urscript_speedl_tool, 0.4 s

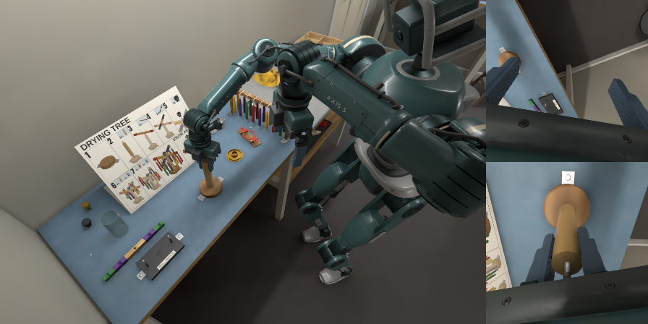R -150 713 586, 0 100 0, 92 0 -39, 27. L 92 453 438, 0 100 0, 27 0 -96, 110. Base. Camera 851, -2 76 65, 100 3 0

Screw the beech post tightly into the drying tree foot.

speedl(in_tool([-0.001, 0.002, 0.000, 0.00, 0.00, 0.03]), a=5) # right
rq_move(165) # right
speedl(in_tool([0.000, 0.000, 0.000, 0.00, 0.00, 0.00]), a=5) # left
rq_move(0) # left
set_base([0.000, 0.000, 0.000])
